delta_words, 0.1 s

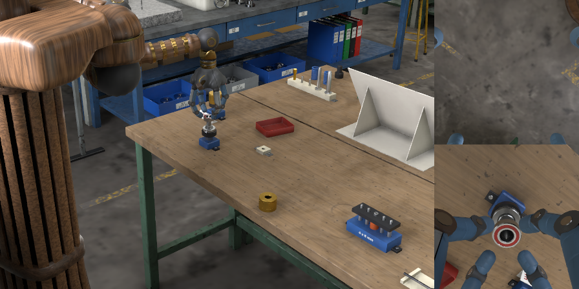R -34 948 2104, 0 100 0, -48 0 88, 51, tips 0 -35 179, 35 0 179, 0 35 179, -35 0 179. L -720 803 2281, 10 99 12, 51 5 -86, 195, tips 0 110 179, 110 0 179, 0 -110 179, -110 0 179. Base. Camera 1094, 0 46 89, 100 0 0

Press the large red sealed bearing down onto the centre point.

R right 0 tipaway 0 close 14t500512501i491500501m500491501r509500501 L right 0 B500500500
